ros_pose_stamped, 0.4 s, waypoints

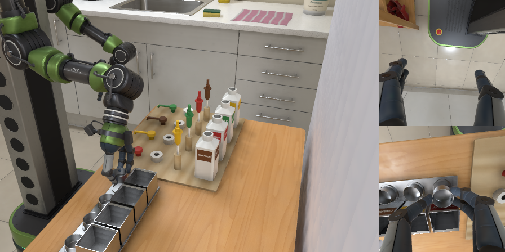R 474 -374 822, 0 2 -100, 0 100 2, 31, tips 0 -24 144, 12 24 147, -12 24 146. L 122 222 696, 0 0 -100, -100 0 0, 126, tips 0 75 145, 12 -74 147, -12 -74 147. Base. Camera 871 -1015 1394, -27 82 -50, 95 31 1
right_pose: {position: {x: 0.4741, y: -0.3742, z: 0.8221}, orientation: {x: -0.001, y: 1.000, z: 0.008, w: 0.001}}
right_gripper: {position: 0.0314}
right_thumb: {thumb_x: 0.0000, thumb_y: -0.0242, thumb_z: 0.1444}
right_index: {index_x: 0.0115, index_y: 0.0244, index_z: 0.1465}
right_middle: {middle_x: -0.0115, middle_y: 0.0242, middle_z: 0.1462}
left_pose: {position: {x: 0.1217, y: 0.2218, z: 0.6963}, orientation: {x: 0.707, y: -0.707, z: -0.001, w: 0.001}}
left_gripper: {position: 0.1261}
left_thumb: {thumb_x: 0.0000, thumb_y: 0.0752, thumb_z: 0.1454}
left_index: {index_x: 0.0115, index_y: -0.0741, index_z: 0.1465}
left_middle: {middle_x: -0.0115, middle_y: -0.0741, middle_z: 0.1465}
base: {forward: 0.0000, left: 0.0000, turn_left: 0.000}

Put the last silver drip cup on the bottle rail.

right_pose: {position: {x: 0.4741, y: -0.3742, z: 0.8156}, orientation: {x: -0.001, y: 1.000, z: 0.007, w: 0.001}}
right_gripper: {position: 0.0164}
right_thumb: {thumb_x: 0.0000, thumb_y: -0.0135, thumb_z: 0.1413}
right_index: {index_x: 0.0115, index_y: 0.0155, index_z: 0.1436}
right_middle: {middle_x: -0.0115, middle_y: 0.0154, middle_z: 0.1435}
left_pose: {position: {x: 0.1216, y: 0.2219, z: 0.6963}, orientation: {x: 0.707, y: -0.707, z: -0.001, w: 0.000}}
base: {forward: 0.0001, left: 0.0000, turn_left: 0.000}
